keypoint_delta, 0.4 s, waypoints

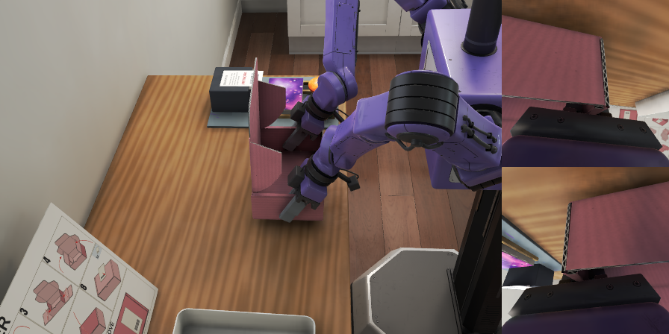R 32 924 1071, -53 84 10, -10 6 -99, 16. L 14 924 838, -53 85 -2, -5 -6 -100, 16. Base. Camera 980, -5 68 73, 100 7 0

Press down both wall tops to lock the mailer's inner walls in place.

R487528433501499501500499511 L483529437495498505496498495 B500500500
